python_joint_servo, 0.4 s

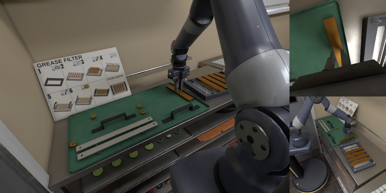R joints 2 48 77 0 54 -21, 570 -18 38, 0 0 -100, 32 -95 0, 20. Torso joints 532. Base. Camera -65 244 417, 85 -9 -52, -17 -98 -10
arm.servo_j([0.036, 0.845, 1.343, 0.000, 0.951, -0.364])
arm.gripper.move(0.020)
torso.move(0.532)
base.move(0.000, 0.000, 0.000)

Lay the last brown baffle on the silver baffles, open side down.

arm.servo_j([0.037, 0.833, 1.340, 0.001, 0.965, -0.364])
arm.gripper.move(0.037)
